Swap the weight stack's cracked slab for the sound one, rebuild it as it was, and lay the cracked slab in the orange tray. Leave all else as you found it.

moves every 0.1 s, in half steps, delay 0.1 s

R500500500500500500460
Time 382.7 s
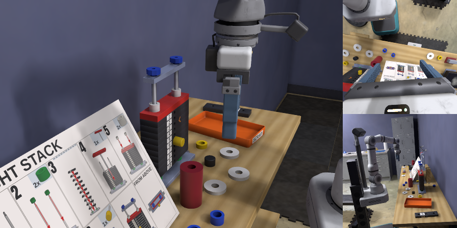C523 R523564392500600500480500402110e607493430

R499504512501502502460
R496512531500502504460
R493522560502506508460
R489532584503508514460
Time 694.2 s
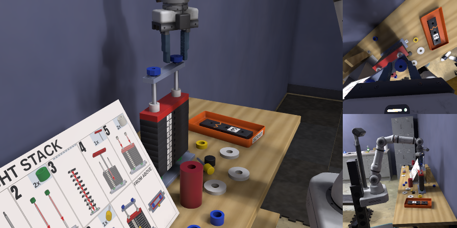C523 R500564490500600500580500560042e582498446

hold
hold
R500500500500502500460
R500500500500504500460
R500498500500506500460
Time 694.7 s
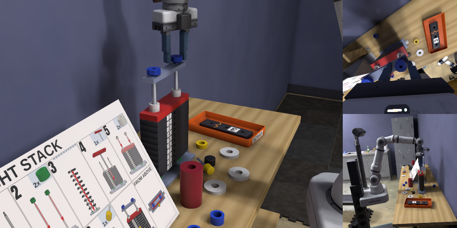C523 R500564490500600500579500562040e582498446

R500498500500512500464
R496498497500538500500
R496498497501570502500
R496500497501598502500
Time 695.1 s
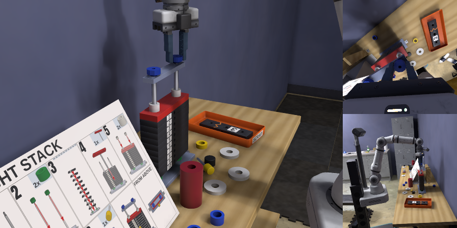C523 R501564490500600500588500547031e582498446

R496500497501614502500
R496500497501620502500
R496500497501622502500
R496500497501622502500
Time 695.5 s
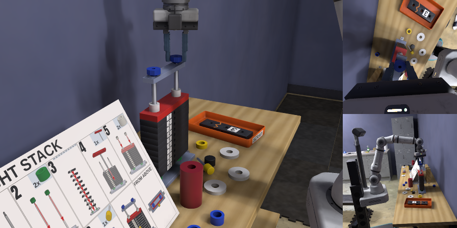C523 R501564490501600500596499473031e582498446

R496500497501624502500
R496500497501624502500
R496500497501622502500
R496500497503622501500
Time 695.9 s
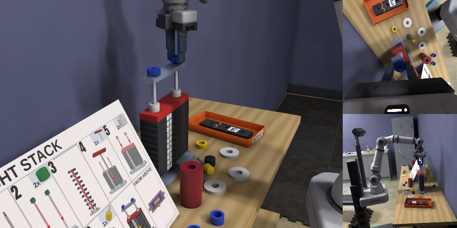C523 R501564490500600499553499415031e582498446

R496500497503622501500
R496500497503622501500
R496500497503622501500
R496500497503624501500
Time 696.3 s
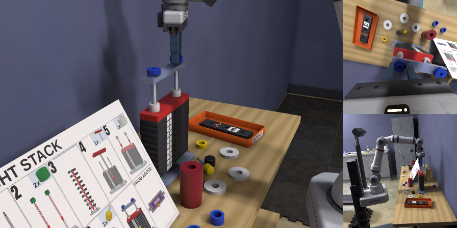C523 R501564490500600499464499407031e582498446

R496500497503624501500
R496500497503624501500
R496500497503622501500
R496500497502622499500
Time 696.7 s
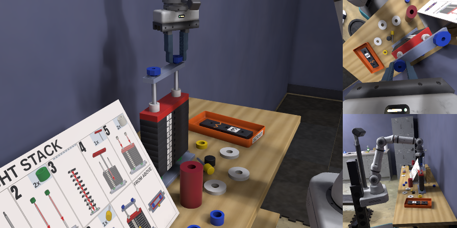C523 R501564490500600499411500455031e582498446

R496500497502622499500
R496500497500622500500
R496500497500622500500
R496500497500624500500
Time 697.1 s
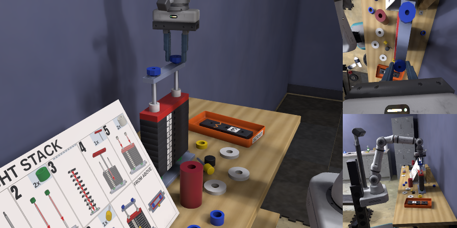C523 R500564490500600500411500545031e582498446

R496500497500624500500
R496500497500622500500
R496500497500620500500
R496500497500610500500
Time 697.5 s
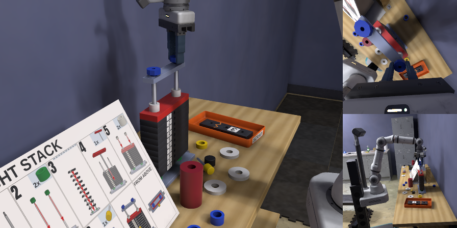C523 R500564490500600500473500596031e582498446

R496500497500594500500
R496500497500558500500
hold
hold
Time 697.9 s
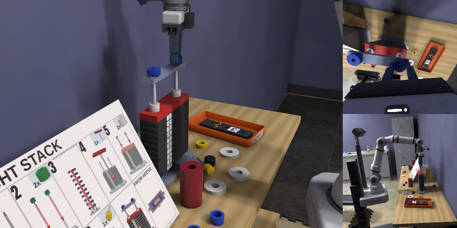C523 R500564490500600500526500597031e582498446

R496500497500502500500
hold
hold
R499500498
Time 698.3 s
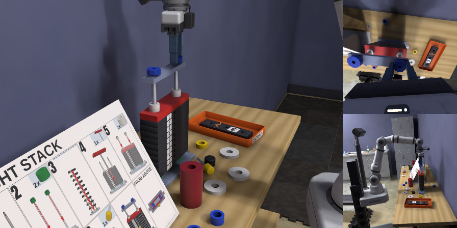C523 R500564490500600500527500596031e582498446

hold
hold
hold
R500500500
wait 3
R499500498500498500511
R496500497
R496500497500496500500
R499500498500488500500
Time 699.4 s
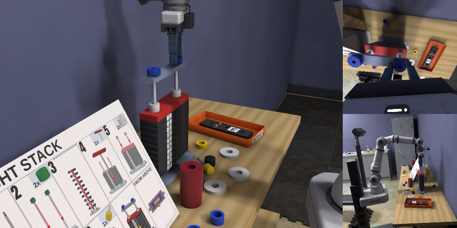C523 R500564490500600500526500597042e582498446

R500498500500460500500
R500498500500430500500
R500500500500404500500
R500500500500388500500
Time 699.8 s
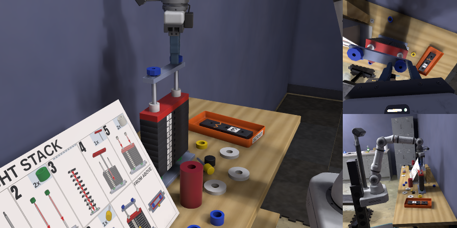C523 R500564490500600500493500600042e582498446

R500500500500380500500
R500500500500378500500
R500500500500380500500
R503498501500380500500
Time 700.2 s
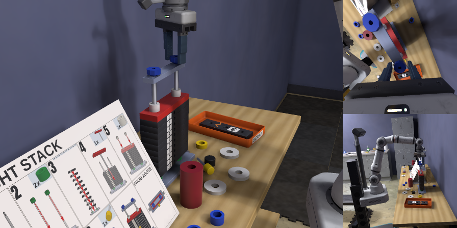C523 R500564490500600500422500563042e582498446

R502498499500380500500
R500500500500378500500
R500500500499378498500
R500500500499378498500
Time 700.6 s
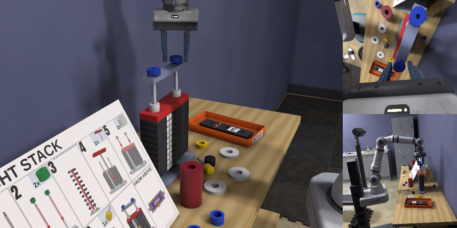C523 R500564490499600500401499485042e582498446

R500500500500380500500
R500500500500380500500
R500500500500380500500
R500500500500378500500
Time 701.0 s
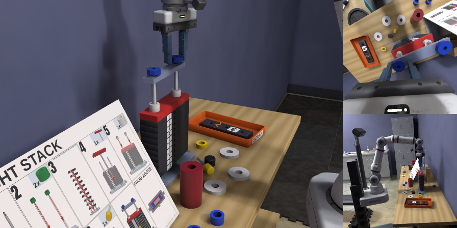C523 R500564490500600500444500417042e582498446

R500500500500378500500
R502498499500378500500
R500498500502380499500
R500500500500380500500
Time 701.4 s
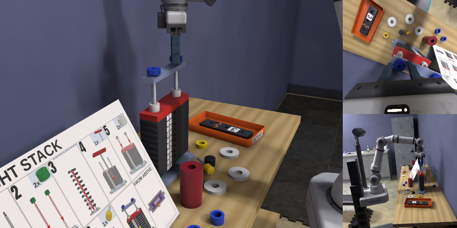C523 R500564490500600500525500403042e582498446

R500500500500380500500
R501500502500378500500
R500500500500378500500
R500500500500378500500
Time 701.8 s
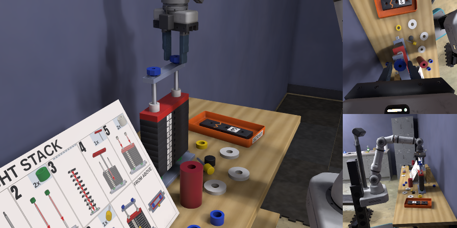C523 R500564490500600500588500453042e582498446

R500500500500380500500
R500498500500382500500
R502498499502392499500
R500500500500408500500
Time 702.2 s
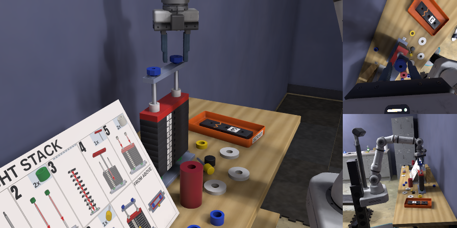C523 R500564490500600500595500532042e582498446

R500500500500444500500
R500500500500476500500
hold
hold
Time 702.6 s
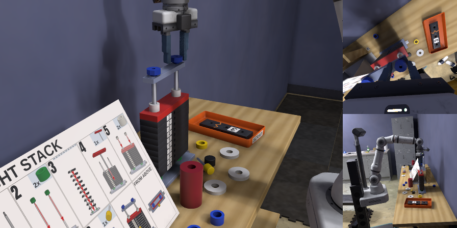C523 R500564490500600500578500562042e582498446

hold
R501500502500502500460
R500500500500504500460
R500500500500506500460
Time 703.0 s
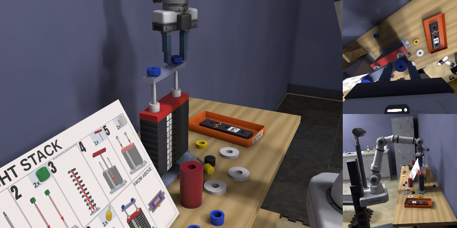C523 R500564490500600500579500561033e582498446

R496500497500512500500
R496500497500538500500
R496500497500570500500
R496500497500598500500
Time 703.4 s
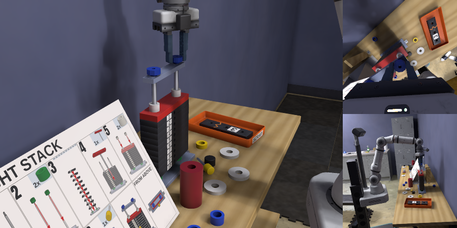C523 R501564490500600500591500540031e582498446

R496500497501614502500
R496500497501620502500
R496500497501622502500
R496500497501622502500
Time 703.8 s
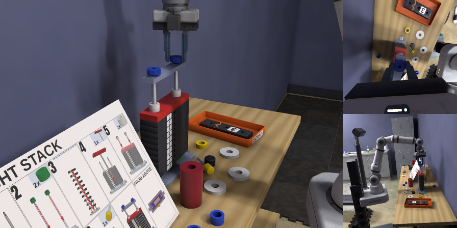C523 R501564490500600500596500473031e582498446

R496500497501624502500
R496500497501624502500
R496500497501622502500
R496500497503622501500
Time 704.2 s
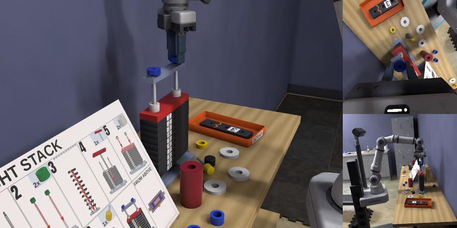C523 R501564490500600499535499406031e582498446

R496500497503622501500
R496500497503624501500
R496500497503624501500
R496500497503622501500
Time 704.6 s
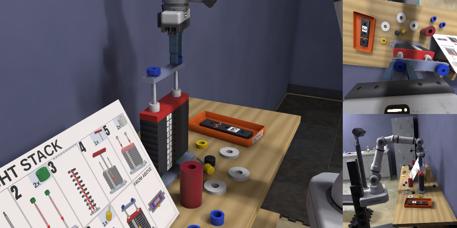C523 R501564490500600499454499411031e582498446

R496500497503622501500
R496500497503622501500
R496500497502622499500
R496500497502622499500
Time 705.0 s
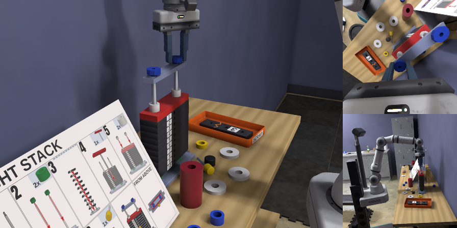C523 R501564490500600499403500474031e582498446

R496500497502624499500
R496500497500624500500
R496500497500622500500
R496500497500622500500
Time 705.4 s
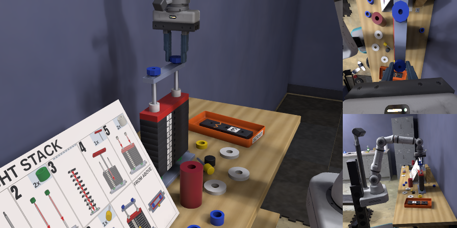C523 R500564490500600500416500554031e582498446

R496500497500622500500
R496500497500624500500
R496500497500620500500
R496500497500610500500
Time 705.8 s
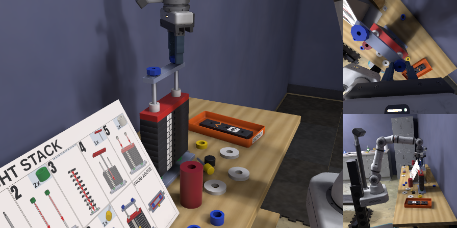C523 R500564490500600500474500596031e582498446

R496500497500594500500
R496500497500558500500
R496500497500524500500
hold
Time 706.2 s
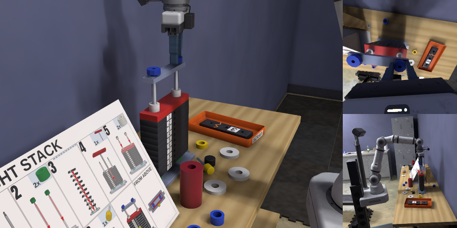C523 R500564490500600500526500596031e582498446

R496500497500502500500
hold
hold
R499500498
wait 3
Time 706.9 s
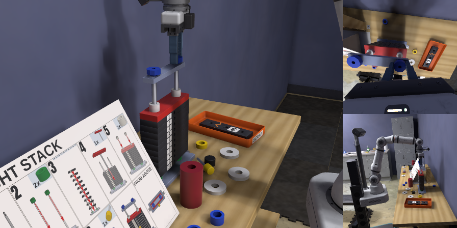C523 R500564490500600500527500596031e582498446

R500500500
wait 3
R499500498500500500511
R496500497500498500500
R496500497500494500500
R500500500500488500500
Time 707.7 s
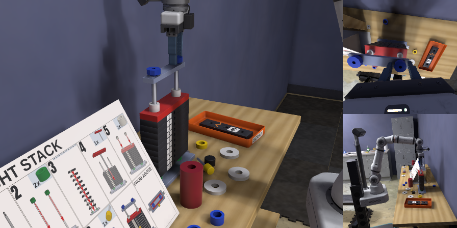C523 R500564490500600500526500597042e582498446

R500500500500462500500
R500500500500430500500
R500500500500402500500
R500500500500388500500
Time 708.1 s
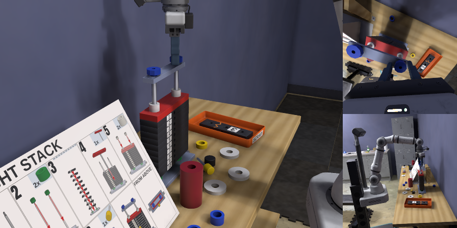C523 R500564490500600500493500600042e582498446

R502498499500382500500
R500498500500380500500
R500500500500378500500
R500500500500378500500
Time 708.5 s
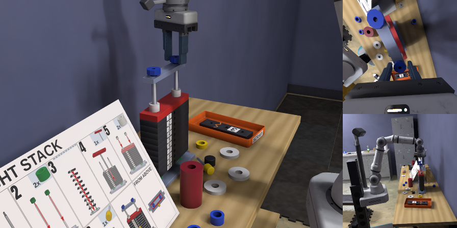C523 R500564490500600500417500555042e582498446

R500500500500378500500
R500498500500380500500
R500500500499380498500
R500500500499380498500
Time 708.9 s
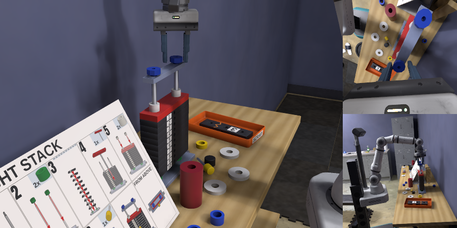C523 R500564490499600500401499486042e582498446

R500500500500378500500
R500500500500378500500
R502500499500378500500
R500500500500380500500
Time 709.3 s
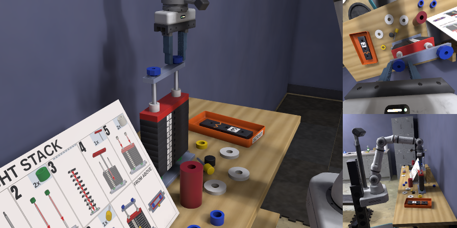C523 R500564490500600500454500411042e582498446

R500498500500380500500
R500498500500380500500
R500500500502378499500
R500500500502378499500
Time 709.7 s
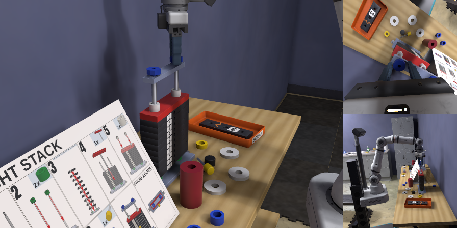C523 R500564490500600500524500403042e582498446

R502500499500378500500
R502500499499380498500
R501500502500380500500
R500500500500378500500
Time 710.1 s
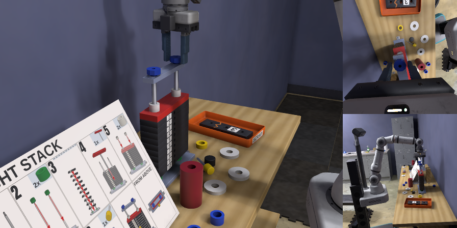C523 R500564490500600500588500452042e582498446

R500500500500378500500
R500500500500382500500
R500500500500392500500
R500498500500408500500
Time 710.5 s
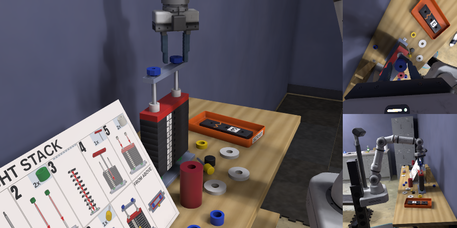C523 R500565490500600500592500540042e582498446

R500498500500444500500
R500500500500476500500
hold
hold
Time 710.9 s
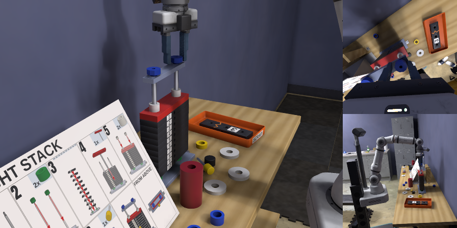C523 R500564490500600500578500563042e582498446

hold
R500498500500502500460
R500498500500504500460
R500500500500506500460
R500500500500512500462
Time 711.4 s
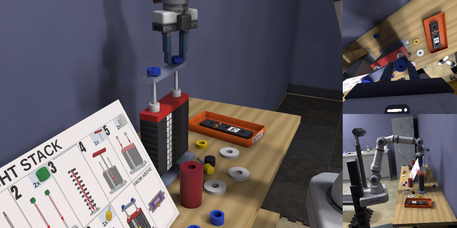C523 R501564490500600500580500561032e582498446

R496500497500540500500
R496500497500570500500
R496500497500598500500
R496500497500614500500
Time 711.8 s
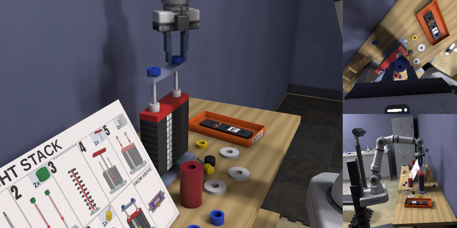C523 R501564490500600500595500532031e582498446

R496500497501620502500
R496500497501622502500
R496500497501622502500
R496500497501622502500
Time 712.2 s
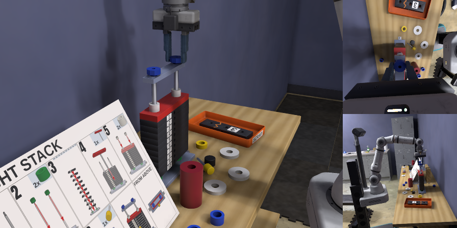C523 R501564490500600500588500453031e582498446

R496500497501622502500
R496500497501624502500
R496500497503624501500
R496500497503622501500
